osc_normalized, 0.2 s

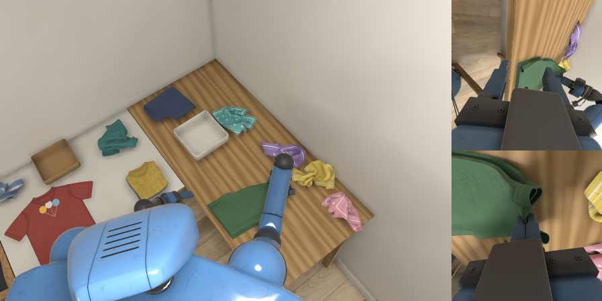R 582 -290 867, -4 5 -100, 64 -76 -6, 6. L 498 96 883, 50 -58 -64, 41 -49 77, 60. Base. Camera -149 -208 2378, 52 9 -85, 10 -99 -5

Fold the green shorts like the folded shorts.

[-0.045, 0.048, 0.111, -0.062, -0.054, 0.000, 0.87, 0.000, 0.000, 0.000, 0.000, 0.000, 0.000, -0.29, 0.000, 0.000, 0.000]
